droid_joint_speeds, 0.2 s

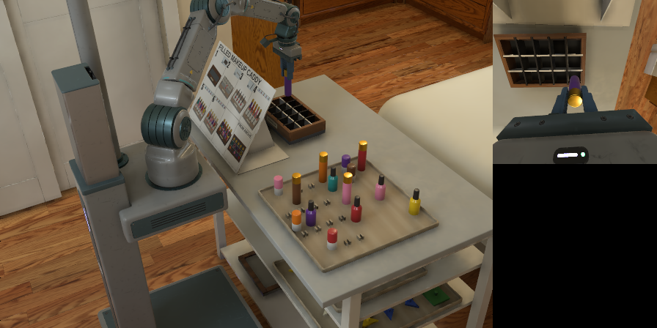R joints -43 51 -25 69 23 64 10, 612 342 150, -1 0 -100, -11 99 0, 25. Torso joints 487. Camera -311 -1345 1161, 33 74 -59, 90 -44 -5

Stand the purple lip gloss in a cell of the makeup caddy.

[0.00, 0.06, 0.04, 0.08, 0.00, -0.13, -0.05, 0.87, 0.000]
